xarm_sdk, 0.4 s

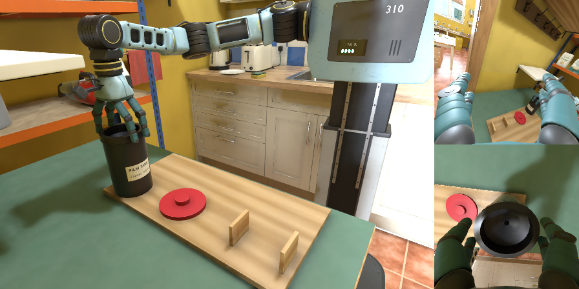R 526 -490 182, 0 0 -100, -2 -100 0, 110, tips 19 -64 131, 19 63 131, -19 63 131, -19 -63 131. L 486 122 507, 75 -65 -7, -59 -72 35, 112, tips 19 66 131, 19 -66 131, -19 -66 131, -19 66 131. Base. Camera 921 17 410, -78 -47 -42, -50 87 -5
right.set_servo_cartesian([525.7, -490.0, 182.0, -180.0, 0.2, -1.3])
right.set_gripper_position(838)
right.move_thumb(18.7, -63.6, 130.9)
right.move_index(18.6, 62.7, 131.4)
right.move_middle(-18.6, 63.3, 131.2)
right.move_ring(-18.6, -62.8, 131.1)
left.set_servo_cartesian([486.4, 122.4, 507.2, 101.6, -68.8, 38.2])
left.set_gripper_position(850)
left.move_thumb(18.6, 66.1, 131.0)
left.move_index(18.6, -66.1, 131.0)
left.move_middle(-18.6, -66.1, 131.0)
left.move_ring(-18.6, 66.2, 131.0)
base.move(0.0, 0.0, 0.0)

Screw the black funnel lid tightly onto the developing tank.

right.set_servo_cartesian([525.9, -490.1, 182.2, -179.8, -0.1, 54.2])
right.move_thumb(18.7, -63.5, 130.9)
right.move_index(18.6, 63.2, 131.4)
right.move_middle(-18.6, 63.1, 131.2)
right.move_ring(-18.6, -62.9, 131.0)
left.set_servo_cartesian([486.1, 122.4, 507.3, 101.4, -68.9, 38.4])
